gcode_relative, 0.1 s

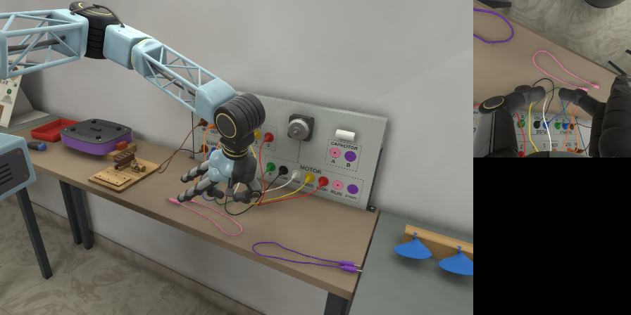R 532 -323 98, 28 19 -94, -25 96 12, 22, tips 0 -24 158, 30 118 163, 0 21 160, -30 124 158. Camera -171 -590 601, 84 29 -45, 34 -94 2

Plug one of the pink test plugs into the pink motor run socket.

G91 G1 X1.6 Y3.3 Z-0.5 A0.2 B-0.5 C1.5 S21.8
M100 (index) 0.0 -1.0 0.8
